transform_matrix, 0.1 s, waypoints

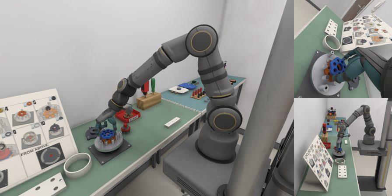R 410 285 83, 0 0 -100, 43 90 0, 36, tips 12 5 104, 13 70 105, 6 37 53. Base. Camera -71 489 453, 67 -63 -39, -69 -73 -1
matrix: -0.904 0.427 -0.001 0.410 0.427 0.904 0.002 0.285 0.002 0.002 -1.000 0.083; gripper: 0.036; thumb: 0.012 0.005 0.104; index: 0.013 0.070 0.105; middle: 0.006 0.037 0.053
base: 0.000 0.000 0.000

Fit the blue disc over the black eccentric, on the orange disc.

matrix: -0.904 0.427 -0.001 0.409 0.427 0.904 0.003 0.285 0.002 0.002 -1.000 0.072; gripper: 0.021; thumb: 0.013 0.017 0.104; index: 0.014 0.060 0.105; middle: 0.006 0.038 0.053
